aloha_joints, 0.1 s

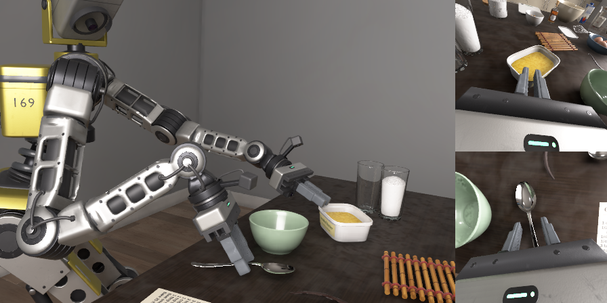R joints -13 26 33 126 28 -93 12, 349 -463 19, 47 -22 -86, -42 -91 0, 40. L joints 58 -21 -59 33 64 -18 153, 596 -263 60, 52 -77 -36, -83 -56 0, 12. Torso joints 307. Camera 117 -1179 372, 25 95 -20, 97 -25 4
[1.016, -0.367, -1.026, 0.576, 1.123, -0.322, 2.667, 0.11, -0.223, 0.460, 0.584, 2.193, 0.487, -1.630, 0.218, 0.36, 0.307]

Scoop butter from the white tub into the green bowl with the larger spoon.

[1.016, -0.369, -1.028, 0.568, 1.123, -0.326, 2.665, 0.11, -0.223, 0.461, 0.586, 2.193, 0.488, -1.630, 0.217, 0.04, 0.307]
